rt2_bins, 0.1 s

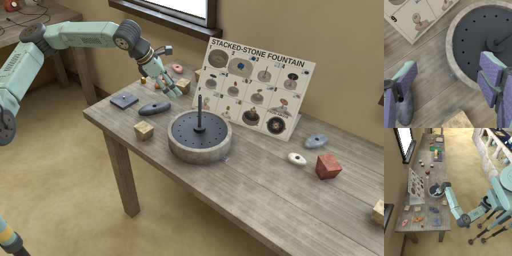R 754 -217 192, 43 -31 -85, -59 -80 0, 80. Base. Camera 123 -851 785, 57 49 -66, 65 -76 0

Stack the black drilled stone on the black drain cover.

0 129 143 116 127 128 133 84 128 128 128
